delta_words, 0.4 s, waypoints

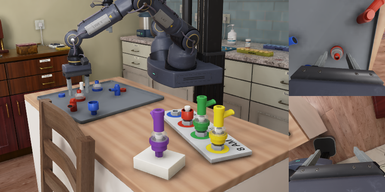R -217 184 1922, 0 100 0, -25 0 97, 110. L -289 378 1286, 0 100 1, -87 0 -50, 62. Base. Camera 421, -1 30 95, 100 3 0

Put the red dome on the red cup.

R right 0 L right 1 down 25 tipaway 0 B500500500
